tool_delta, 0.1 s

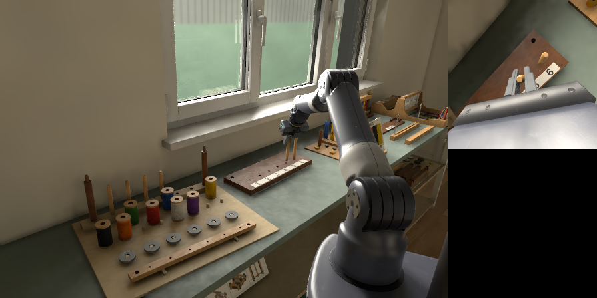R 283 521 1349, -12 87 49, 97 0 23, 12. Base. Camera 649, 0 38 92, 100 -1 0

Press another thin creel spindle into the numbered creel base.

R498499503500500500488 B500500500
